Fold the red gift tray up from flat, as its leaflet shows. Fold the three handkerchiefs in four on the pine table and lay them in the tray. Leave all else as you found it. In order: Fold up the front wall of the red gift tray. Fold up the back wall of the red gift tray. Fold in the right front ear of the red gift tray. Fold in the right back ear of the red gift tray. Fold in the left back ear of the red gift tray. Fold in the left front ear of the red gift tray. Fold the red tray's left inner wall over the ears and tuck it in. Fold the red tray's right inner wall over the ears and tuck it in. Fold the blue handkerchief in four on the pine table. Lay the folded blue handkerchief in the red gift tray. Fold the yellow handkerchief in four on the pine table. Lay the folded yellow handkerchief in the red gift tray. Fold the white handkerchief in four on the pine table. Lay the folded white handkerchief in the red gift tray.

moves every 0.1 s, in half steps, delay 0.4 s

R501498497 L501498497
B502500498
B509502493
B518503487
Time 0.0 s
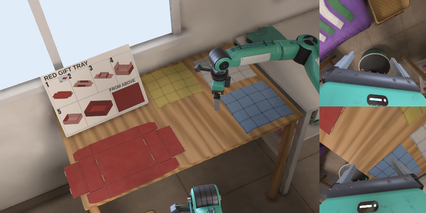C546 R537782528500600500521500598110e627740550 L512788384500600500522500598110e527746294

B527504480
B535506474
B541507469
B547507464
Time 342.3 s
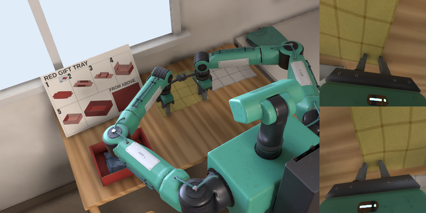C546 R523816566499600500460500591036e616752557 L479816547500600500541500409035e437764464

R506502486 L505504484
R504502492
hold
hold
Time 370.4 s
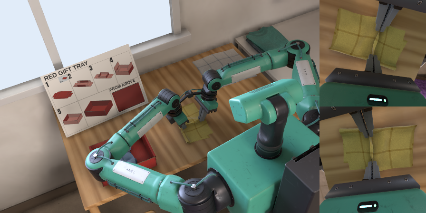C546 R518812528476596487454500589002e621751556 L498812518524596512547500412002e422771445

R503448491500504500500 L504448492
R504450486500504500500 L505448490500502500500
R505450484 L506450487500502500500
R507450483 L508450485500502500500
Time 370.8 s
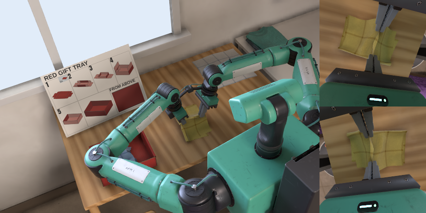C546 R518804528475596488457500590002e622747556 L499804518524596512544500410002e422767446

R508452480500502500500 L509452482
R510452478 L508452480e498470501
R508452479 L510452478
R507458481 L508458480
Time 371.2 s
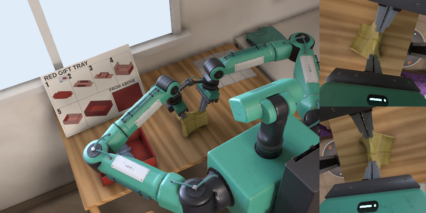C546 R519793525475596488459500591002e623741555 L499793516525596511542500409002e422762447

R506466486e499480496 L508466485
R505476488e499482496 L505474488
R503482491 L503482491
R502490493 L503490495
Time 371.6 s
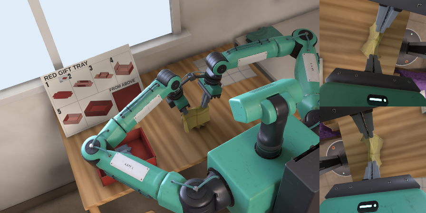C546 R521782521475596489460500592002e623736555 L501782512524596511541500409002e422755447

R501496497 L501496497
hold
hold
hold
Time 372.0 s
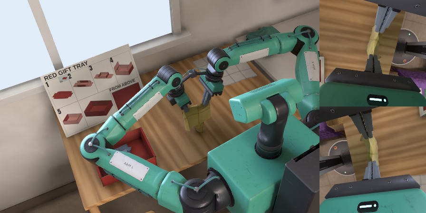C546 R522777519475596489460500592002e623732554 L502777510525596511541500409002e422752447

hold
hold
hold
R501498497499500503500 L501494497
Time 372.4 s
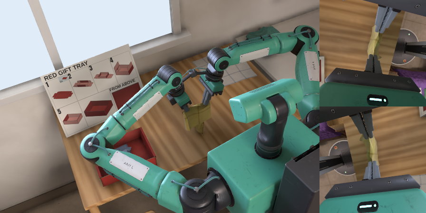C546 R522776519475596489460500592002e624732554 L502776510525596511541500409002e422752447

R501496497498500507500 L501490497
R501494497495500512500 L502486499502502499500
R501494497494500514500 L502482499
R502494499492500520500 L504478499
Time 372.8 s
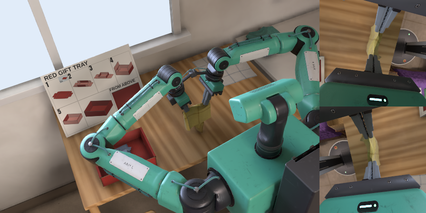C546 R522776519475596489460500592002e624732554 L502776510525596511541500409002e422752447

R500492500490500522500 L504474499
R501492497489500525500 L504474501
R501492497489500525500 L504474501
R502492499491500524500 L506472500
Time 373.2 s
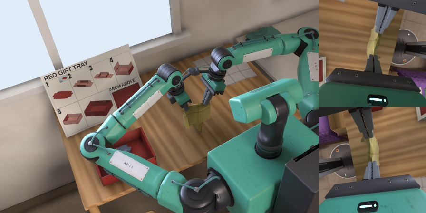C546 R522775518467593486460500592002e628735554 L502774510525596511540500409002e422751447

R499494498491500524500 L506474500
R499494498492500521500 L506478500
R501494497493500517500 L504482501
R501496497494500513500 L504484499
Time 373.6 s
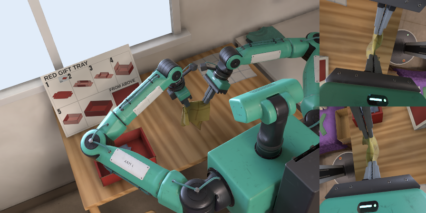C546 R522774519451585478460500591002e638742553 L503769510525596511540500409002e423748449

R499498498495500510500e515510495 L501488497
R499498498
L499498498
hold
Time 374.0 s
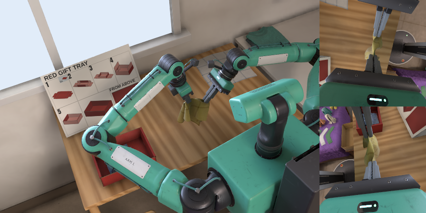C546 R522773519439574473460499591002e645748551 L505764511525596511540500409002e425745451

hold
hold
hold
hold
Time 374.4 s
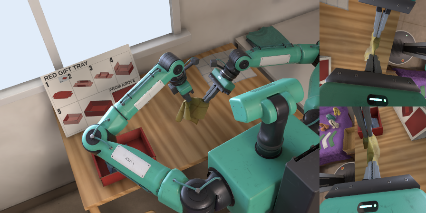C546 R522773519435571472460500591002e648749551 L505763511525596511540500409002e425744451

hold
hold
hold
hold
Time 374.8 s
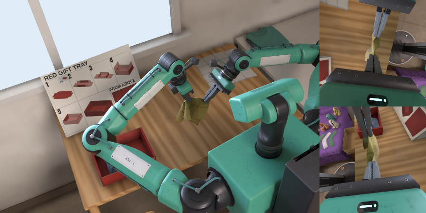C546 R522773519435571472460500591002e648749551 L505763511525596511540500409002e425745451

hold
hold
R499498498500500500513
hold
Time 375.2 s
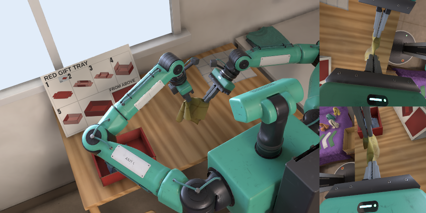C546 R522773519435571472460500591002e648749551 L505763511525596511540500409002e425745451

hold
hold
hold
hold
hold
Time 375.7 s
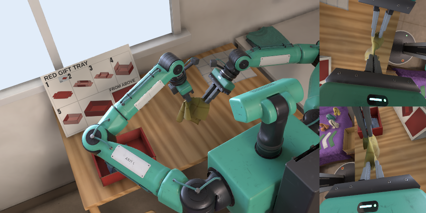C546 R522773519435571471460500591015e648749551 L505763511525596511540500409002e425744451

hold
hold
hold
hold
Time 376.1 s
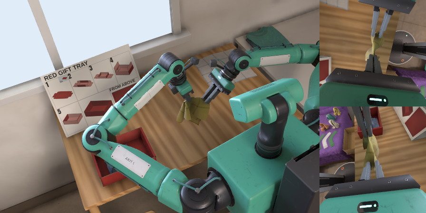C546 R522773519435571471460500591015e648749551 L505763511525596511540500409002e425744451

hold
hold
hold
hold
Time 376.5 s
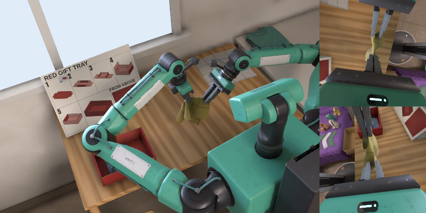C546 R522773519435571471460500591015e648749551 L505763511525596511540500409002e425744451

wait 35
R501500497500500500515
hold
hold
hold
R499498498502500499514
hold
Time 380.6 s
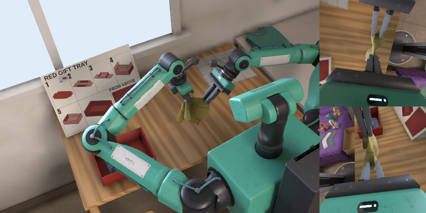C546 R522773519435571471460500591027e648749551 L505763511525596511540500409002e425744451

R499498496500500500508
hold
R501498497
hold
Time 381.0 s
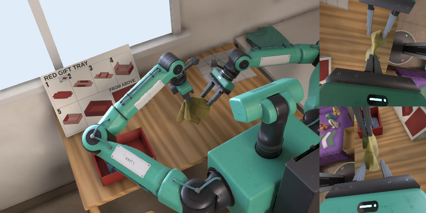C546 R522773519436571472460500591044e648749551 L505763511525596511540500409002e425744451

hold
R499498498
R499498498500500500512
R498500494
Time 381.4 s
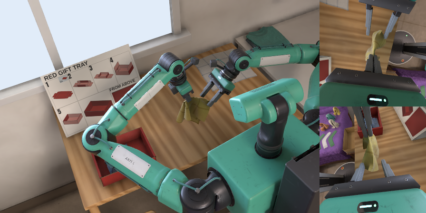C546 R522773519436571472460500591052e648749551 L505763511525596511540500409002e425744451

R499502490500500500504
R498504488
R494508487
R491512486
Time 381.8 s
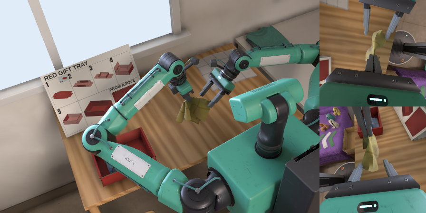C546 R522773519435571472460500591064e648749551 L505763511525596511540500409002e425744451

R490512489500500500494
R489510493
R492506494
R496504495
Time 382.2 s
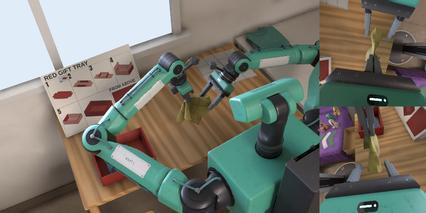C546 R521774516436571471460500591068e647749551 L505763511525596511540500409002e425744451

hold
R499498498
R499498498500500500488
R499498498
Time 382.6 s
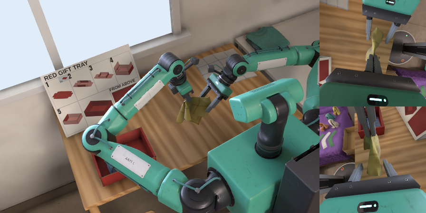C546 R519777515436571471460500591062e644750552 L505763511525596511540500409002e425744451

hold
hold
R499498498500500500488
hold
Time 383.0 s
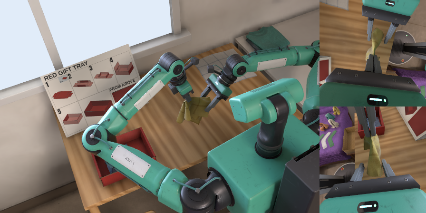C546 R519777515436571471460500591050e644750552 L505763511525596511540500409002e425744451

R500498500501500502488
hold
R500498500500500500490
R500498500500500500490
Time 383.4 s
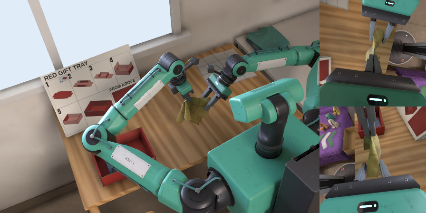C546 R519777515436571471460500591038e644750552 L505763511525596511540500409002e425744451

R499498498502500499497
R499498498
R499498498500500500500
hold
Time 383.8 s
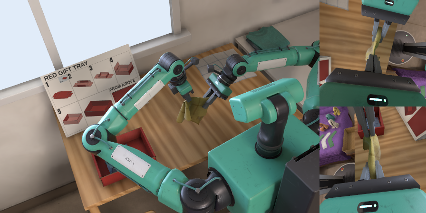C546 R519777516435570471460500591016e644751552 L505763511525596511540500409002e425744451

R499500498500500500493
R499498498500500500493
R499498498500500500495
R499498498500500500495
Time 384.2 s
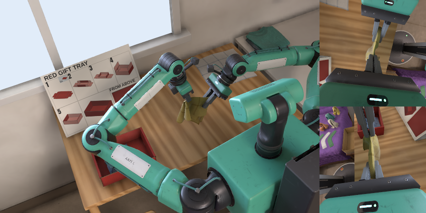C546 R519777516435571472460500591013e644750552 L505763511525596511540500409002e425744451

R501498497500500500495
hold
hold
R499500498
hold
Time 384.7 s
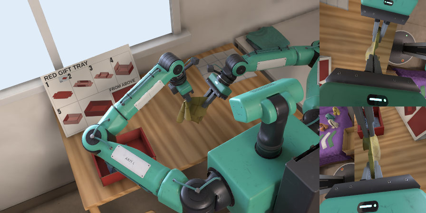C546 R519777516435571471460500591010e644751552 L505763511525596511540500409002e425744451

hold
hold
hold
hold
hold
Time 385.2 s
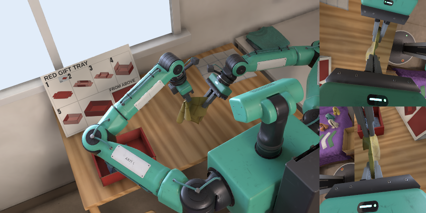C546 R519777516435571471460500591010e644751552 L505763511525596511540500409002e425744451

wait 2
R501500496503500495500 L501502496
R504502494504500492500 L502506493
R506504492506500487500 L503512489499502498500
R507508489507500483500 L504518486
R509510489510500478500e471472507 L503524484
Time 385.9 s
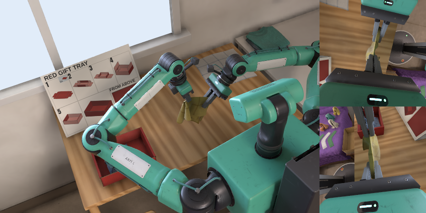C546 R519777516436571471460500591010e644751552 L505763511525596511540500409002e425744451

R513510487511500475500e464464505 L503528482
R513510487512500473500 L504528480
R513510487510500474500 L504528480
R511508488510498478500 L505524484
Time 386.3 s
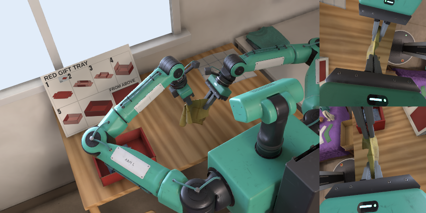C546 R520779514444579475460500592010e641748553 L506766509526596511540500408002e424747450

R510506491509498482500 L504520486
R508504493506500486500 L503514489
R506504494505500490500 L501510491
R503500495503500495500 Le496498495
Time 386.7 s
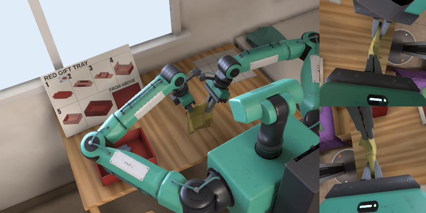C546 R523781512460590482460500592010e633740554 L506773505526596511540500408002e422751448

L501500497
hold
hold
hold
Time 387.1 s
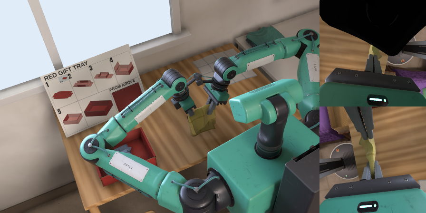C546 R525782511468594486459500591010e628737554 L507776503526596511540500408002e422753447

hold
hold
R500506500499500498500 L500504500499500498500
R500512500497500497500 L500512500497498499500
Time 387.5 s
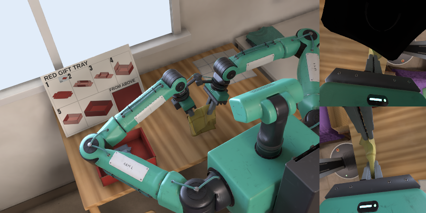C546 R524782511469594486459500591010e627736554 L507776503526596511540500408002e421752447

R501520502493500498500 L499522503493498498500
R501526504491500497500 L497528505491500497500
R498532507486502494500 L495532510486500494500
R495534510480500492500 L492534515480500492500
R494534514479500492500 L492536520480500492500
R493532517480500492500 L492534521480500492500
